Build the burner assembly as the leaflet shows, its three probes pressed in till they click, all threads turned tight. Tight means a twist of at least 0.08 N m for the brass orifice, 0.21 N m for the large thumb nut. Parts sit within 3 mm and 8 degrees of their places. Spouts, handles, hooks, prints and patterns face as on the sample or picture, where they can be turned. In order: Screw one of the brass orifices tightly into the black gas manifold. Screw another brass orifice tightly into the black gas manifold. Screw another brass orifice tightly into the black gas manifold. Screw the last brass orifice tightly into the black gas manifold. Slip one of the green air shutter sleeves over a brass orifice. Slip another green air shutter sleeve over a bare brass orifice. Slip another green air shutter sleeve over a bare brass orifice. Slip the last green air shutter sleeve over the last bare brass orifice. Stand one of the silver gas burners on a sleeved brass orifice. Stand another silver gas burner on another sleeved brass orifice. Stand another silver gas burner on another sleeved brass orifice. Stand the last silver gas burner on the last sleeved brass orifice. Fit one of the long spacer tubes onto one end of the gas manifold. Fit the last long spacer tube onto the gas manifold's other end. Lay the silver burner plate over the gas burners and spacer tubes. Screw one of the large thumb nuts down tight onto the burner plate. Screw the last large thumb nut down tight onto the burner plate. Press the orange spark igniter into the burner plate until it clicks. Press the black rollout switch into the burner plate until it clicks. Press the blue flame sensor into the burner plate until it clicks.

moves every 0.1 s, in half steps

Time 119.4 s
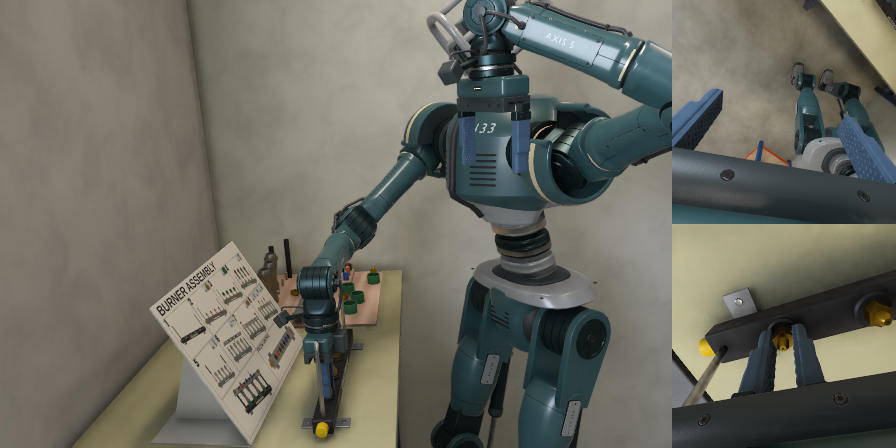C513 R484644512500600495524505597018e504583587 L556536474500600500460500592110e614515443

R500500500498518500500
R500500500498508500500
hold
hold
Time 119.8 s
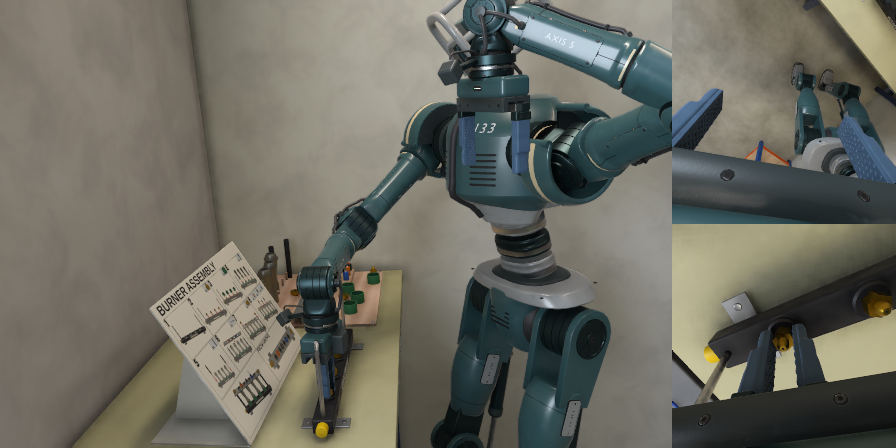C513 R484644512500600495531505595018e504583587 L556536474500600500460500592110e614515443

R500500500500502500510
R500500500500502500508
hold
hold
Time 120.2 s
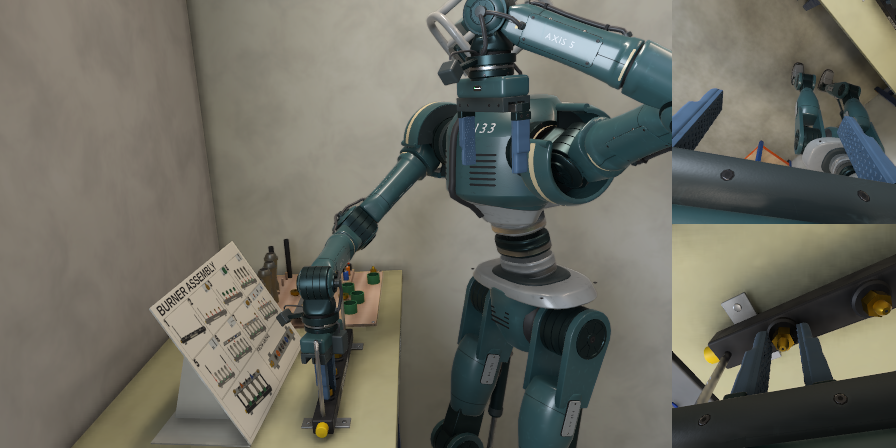C513 R484644512500600495532505595026e504583587 L556536474500600500460500592110e614515443

hold
hold
R500482500
R500462502
R499432512500498500500
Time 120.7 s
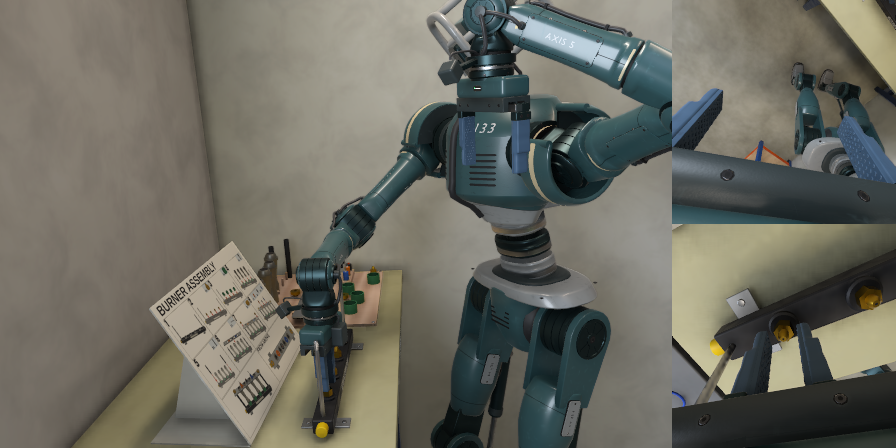C513 R484640512500600494532505595026e503582587 L556536474500600500460500592110e614515443

R500414527500494500509
R502418556500486500500
R506434583500478500500
R507452602502474500500
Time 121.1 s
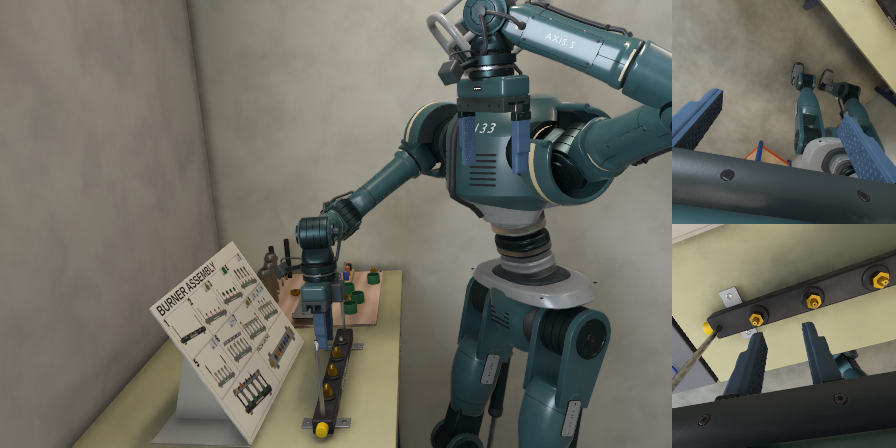C513 R485622526500600494520506598035e496580599 L556536474500600500460500592110e614515443

R507464608502472500500
R507468608502472500500e468472610
R509468608502472500500e468456612
R509468610502472500500e481460608
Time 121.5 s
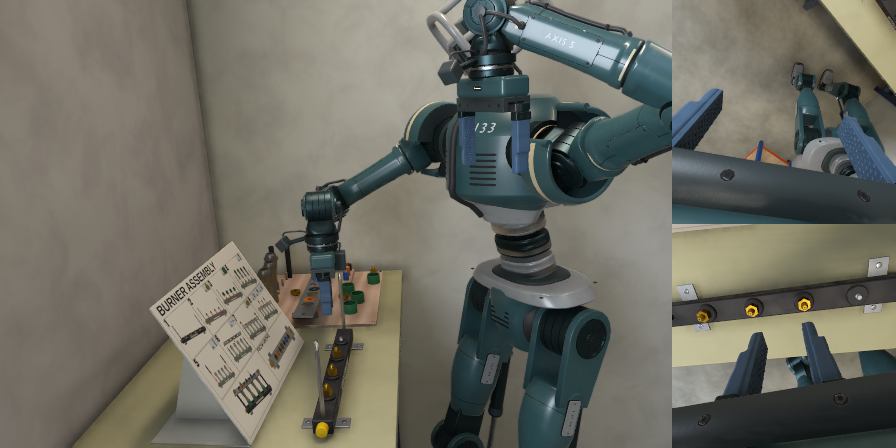C513 R487614549499600495500505600035e490575622 L556536474500600500460500592110e614515443

R509470610502472500500e497474606
R509468610502472500500
R509470610502472498500
R508472612502472498500
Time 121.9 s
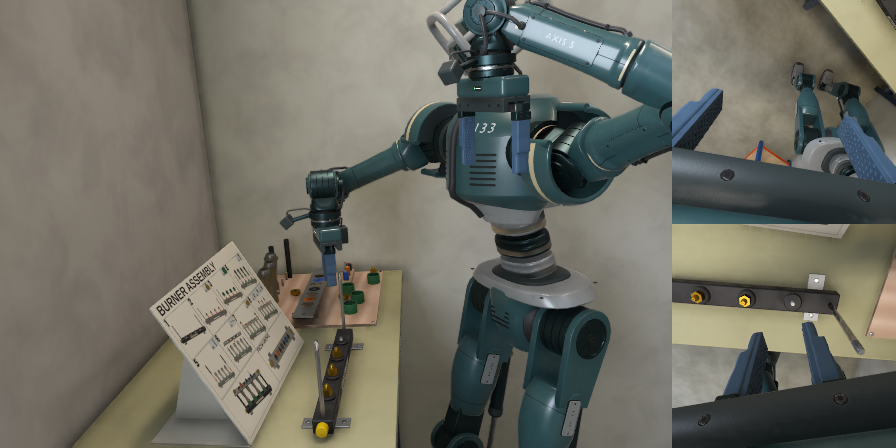C513 R489607573500600496480504598035e491569645 L556536474500600500460500592110e614515443

R508478612502472498500
R508488612502470500500
R508500612502470500500
R508514612502472500500
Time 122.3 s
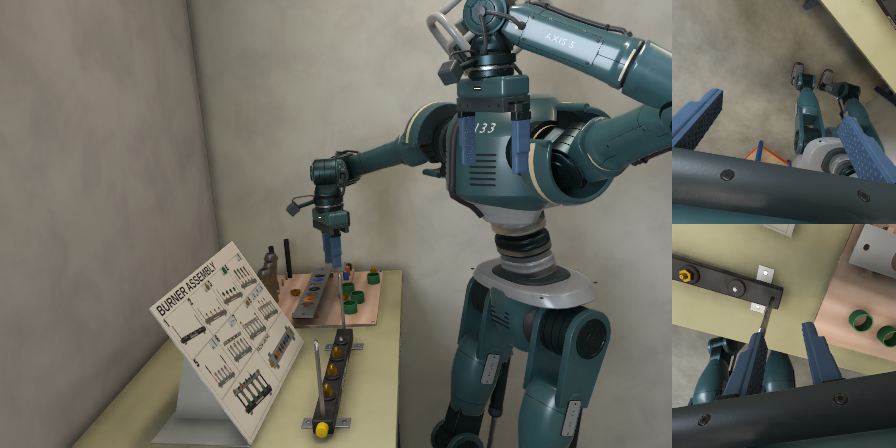C513 R491606597499600496459503591035e501561669 L556536474500600500460500592110e614515443

R508522612502472500500
R509528610502472500500
R509530610502472500500
R513530609502472500500
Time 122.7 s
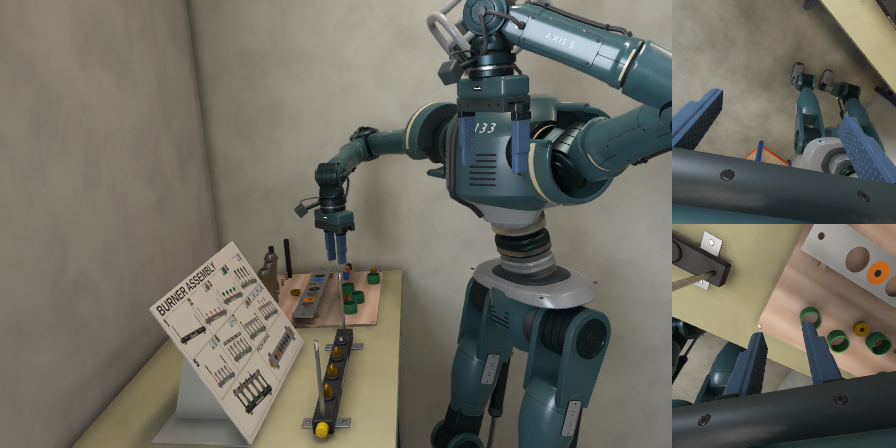C513 R493612620499600497441502581035e519547688 L556536474500600500460500592110e614515443

R515530610502472500500
R519530609502472500500
R521530609502472500500
R526530608502472500500
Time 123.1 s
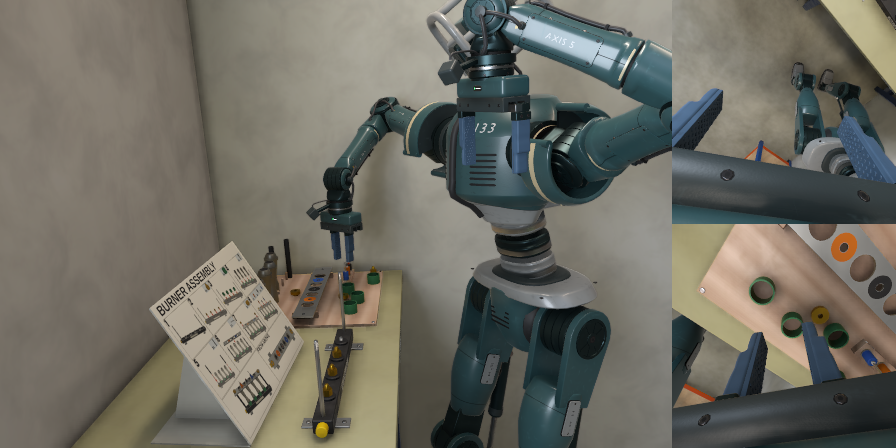C513 R497617640499600498428501569035e536528695 L556536474500600500460500592110e614515443

R530530607502472498500
R532530605500472498500
R533530603500470500500
R532528605502470500500e532468495
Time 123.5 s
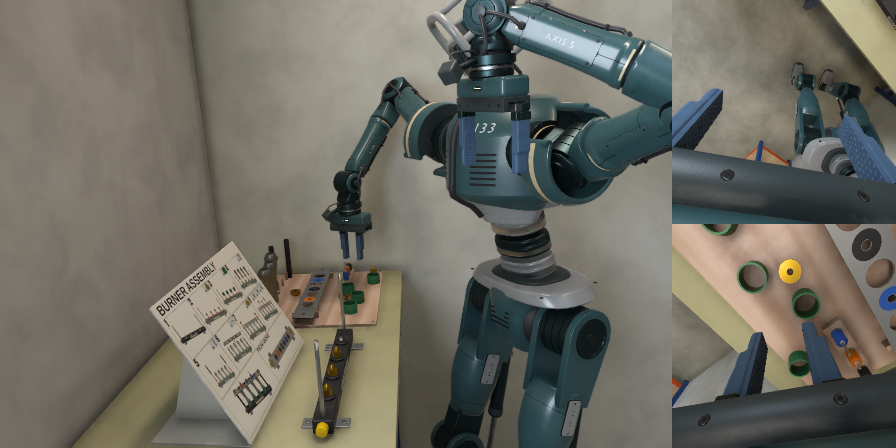C513 R504624666499600499414500550035e545515694 L556536474500600500460500592110e614515443

R534530606502472500500
R533530603500472500500
R535530604500472500500
R533530603502470500500
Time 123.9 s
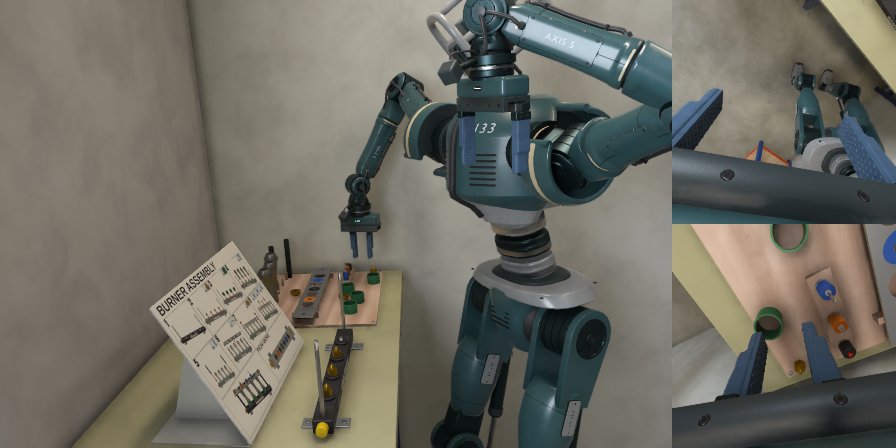C513 R511631688499600499405499533035e550512693 L556536474500600500460500592110e614515443

R531528603502470500500e518522510
R530528597500472498500e524528513
R526528586500476498500e520532512
R517528555502484500500
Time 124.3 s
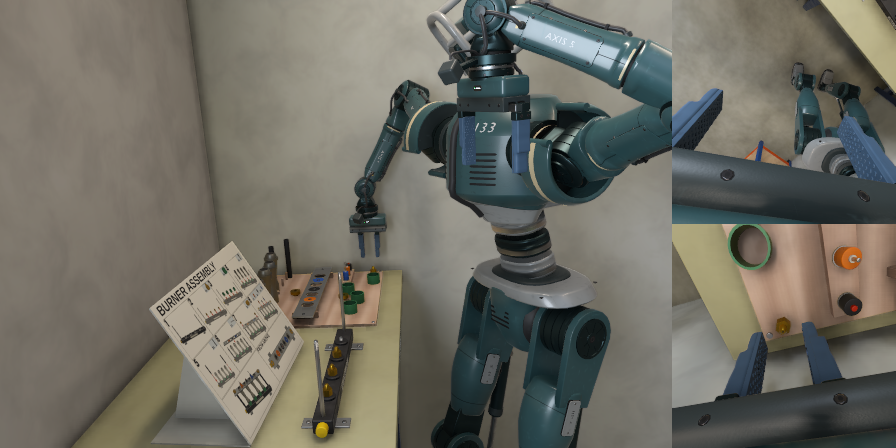C513 R517637708499600500401499515035e554517696 L556536474500600500460500592110e614515443

R509526526502490500500
R502516509
hold
hold
hold
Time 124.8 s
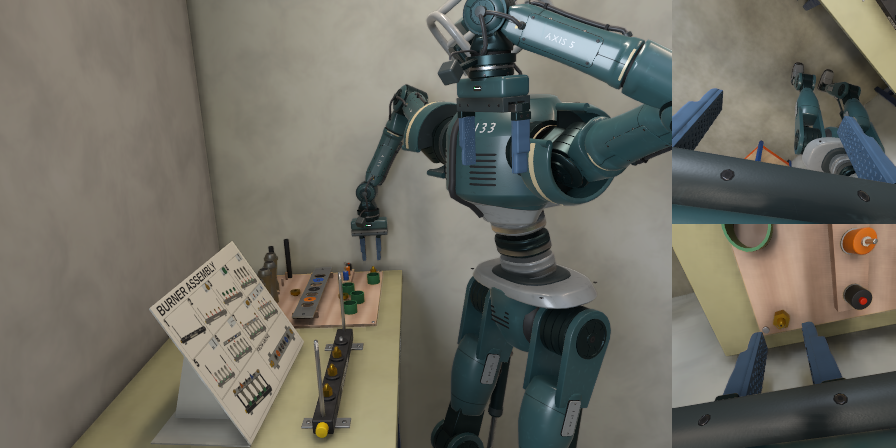C513 R518640710499600501401499512035e553520697 L556536474500600500460500592110e614515443

R502510498
R503520497498502500500
R503534497
R502542498
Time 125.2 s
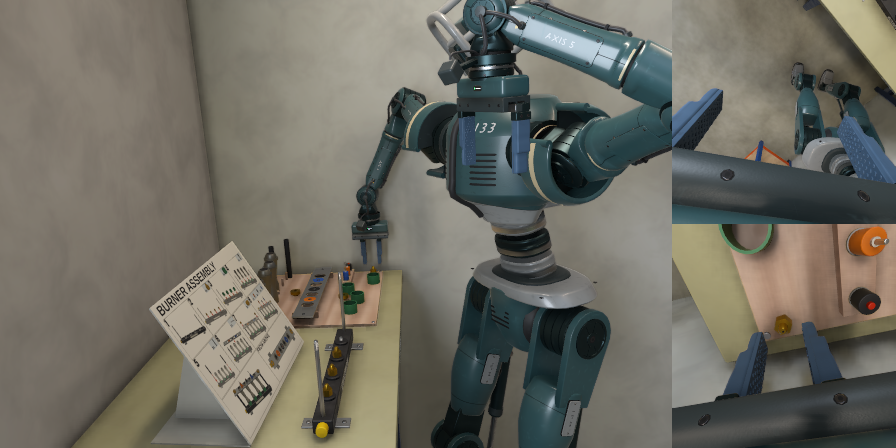C513 R518644710499600500401499513035e551523697 L556536474500600500460500592110e614515443

R500536500
R498522500
R500512500
R502508500
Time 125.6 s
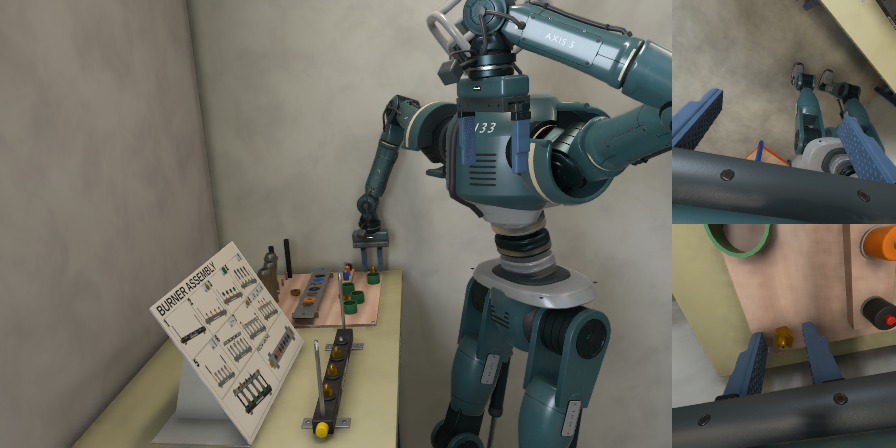C513 R518650709499600500401499513035e547527697 L556536474500600500460500592110e614515443

R500504500
hold
R500500500500500500465
hold
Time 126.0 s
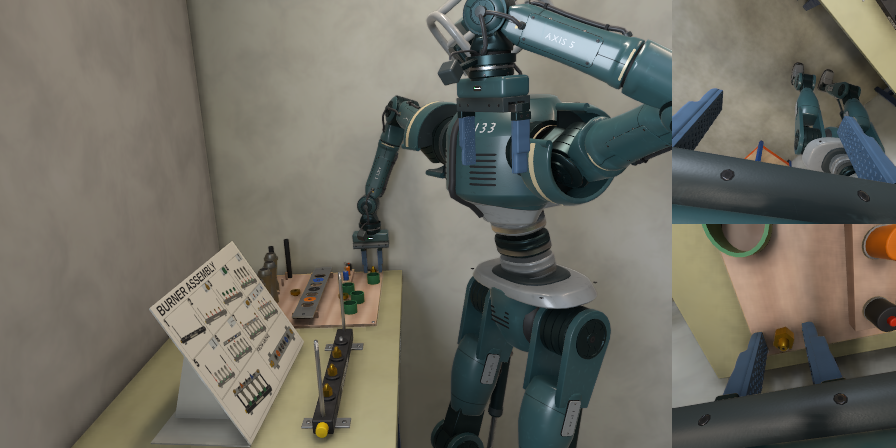C513 R518650710499600500401499513031e547527697 L556536474500600500460500592110e614515443

hold
hold
hold
hold
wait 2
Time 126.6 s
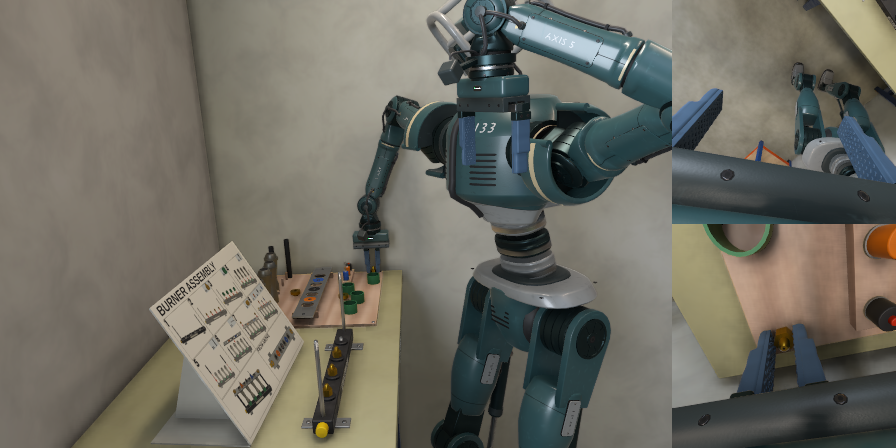C513 R518650710499600500401499513019e547527697 L556536474500600500460500592110e614515443

R498484498
R498468491500496500500
R491458465500480500500
R481456438500466500500
